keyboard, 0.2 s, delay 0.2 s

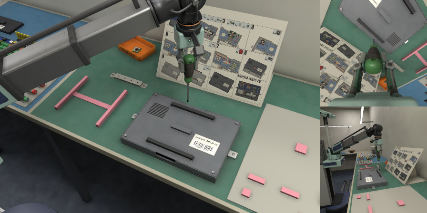R 51 601 711, 0 100 0, -96 0 -26, 31. Base. Camera 820, -4 74 67, 100 6 0

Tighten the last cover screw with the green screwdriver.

> a28 f1 w16 q16 x9
